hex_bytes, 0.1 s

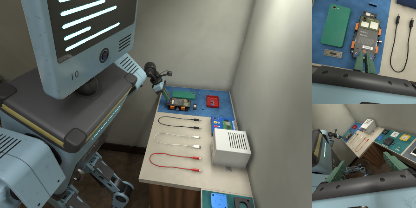R -78 428 127, 43 51 74, 71 31 -63, 110. L 67 711 980, 49 87 -8, -17 0 -98, 8. Base. Camera 1567, 0 61 79, 100 0 0

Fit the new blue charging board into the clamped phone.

8008008008008008000007FC7FE81D80E7FF7EAFFF800800800
